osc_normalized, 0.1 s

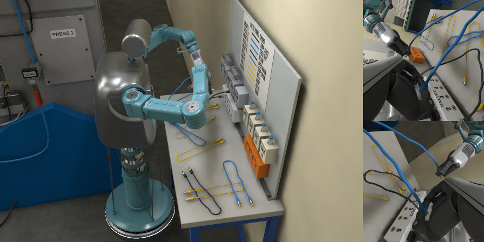R 451 -47 261, 47 0 -89, 0 100 0, 3, tips 19 34 106, 19 57 107, 7 46 62. L 450 131 261, 47 0 -88, -1 100 0, 2, tips 18 -34 106, 19 -57 108, 7 -45 62. Base. Camera 117 -1546 1245, 9 79 -61, 99 -13 -2

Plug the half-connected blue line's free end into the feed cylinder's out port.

[0.029, 0.099, -0.012, 0.000, -0.008, 0.007, 1.00, 0.000, 0.000, 0.000, 0.000, 0.000, 0.000, 0.000, 0.000, 0.000, 0.012, 0.095, -0.010, 0.002, 0.013, 0.000, 1.00, 0.000, 0.000, 0.000, 0.000, 0.000, 0.000, 0.000, 0.000, 0.000, 0.000, 0.000, 0.000]
